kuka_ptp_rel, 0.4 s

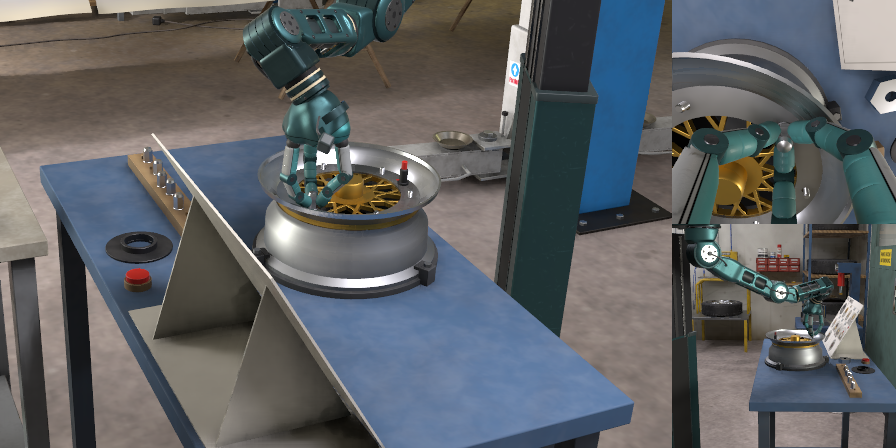R joints -59 58 44 41 -106 88, 309 512 132, 0 0 -100, 94 -33 0, 8, tips 0 -12 151, 11 6 151, -11 6 151. Torso joints 745. Base. Camera 264 2001 813, 1 -90 -44, -100 -3 4

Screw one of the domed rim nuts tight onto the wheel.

PTP_REL {A1 -0.01, A2 0.06, A3 -0.84, A4 -0.16, A5 0.59, A6 -0.52}
GRIP(10.9)
SET_thumb({thumb_x 0.0, thumb_y -3.9, thumb_z 3.0})
SET_index({index_x 4.0, index_y 2.0, index_z 5.0})
SET_middle({middle_x -4.0, middle_y 2.0, middle_z 5.0})
